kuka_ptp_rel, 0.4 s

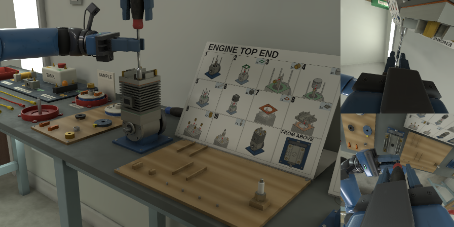R joints -28 58 53 0 -111 3, 644 83 349, 0 0 -100, 43 -90 0, 48. L joints 9 23 62 91 -79 86, 643 85 276, 34 -94 0, 94 34 0, 16. Torso joints 798. Base. Camera -45 -606 415, 72 61 -31, 65 -76 0

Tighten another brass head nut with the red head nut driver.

R: PTP_REL {A1 -0.08, A2 0.06, A3 -0.18, A4 0.02, A5 0.18, A6 -0.34}
R: GRIP(0.0)
